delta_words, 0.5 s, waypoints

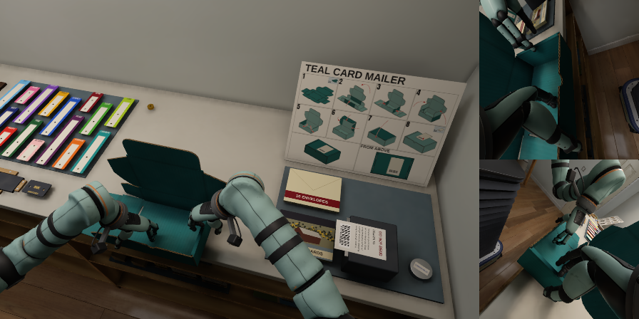R -93 694 329, 4 100 -1, -96 4 27, 37, tips 12 17 105, 18 74 107, 3 58 105. L -283 741 321, -33 93 -14, -84 -36 -41, 73, tips 13 2 105, 18 -83 106, 4 -83 106. Base. Camera 1617, -2 79 62, 100 2 0

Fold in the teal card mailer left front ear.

R left 57 up 18 away 21 tipaway 4 cw 3 tipleft 1 open 44t500473499i499515497m500533500 L left 58 up 71 away 1 tipaway 2 cw 17 tipright 14 close 2t499502499i500500500m500505499 B500500500
